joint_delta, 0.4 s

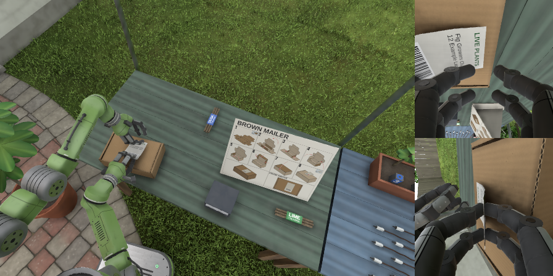R joints -44 -39 72 60 -34 -62 -103, 536 29 115, 88 0 -47, -47 0 -88, 0, tips 18 -4 145, 18 6 146, -18 5 145, -18 -4 145. L joints -7 20 48 36 65 -115 -129, 633 17 130, 9 -46 -88, 100 4 8, 22, tips 19 19 147, 18 -19 146, -18 -19 146, -18 19 147. Torso joints 775. Base. Camera 198 -378 1079, 47 9 -88, 25 -97 3

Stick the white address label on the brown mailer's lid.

R501501500499500501499501t499528481i500460468m500462471r500539470 L500499454506473552455501t500500500i500499500m500500500r500500500 B500500500
